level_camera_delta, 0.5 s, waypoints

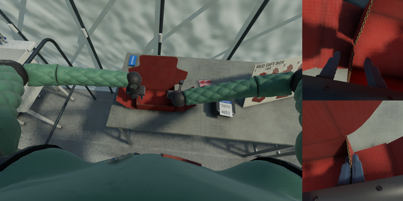R 161 778 516, 3 73 68, 100 0 -4, 2. L -93 765 465, 0 100 9, 100 0 -6, 50. Base. Head 3 60. Camera 832, 0 87 50, 100 0 0

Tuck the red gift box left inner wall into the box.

R501511500497500500498 L430410540538500498526 B500500500 E499500
